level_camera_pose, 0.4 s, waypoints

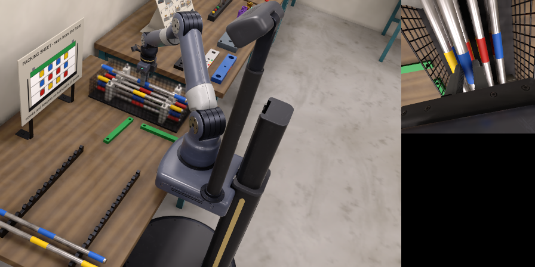R -14 1199 1722, -1 100 0, 35 0 94, 19. Base. Camera 2137, 14 64 76, 98 -21 0
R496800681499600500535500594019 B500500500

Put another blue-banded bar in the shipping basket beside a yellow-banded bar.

R497809680500600500535500594000
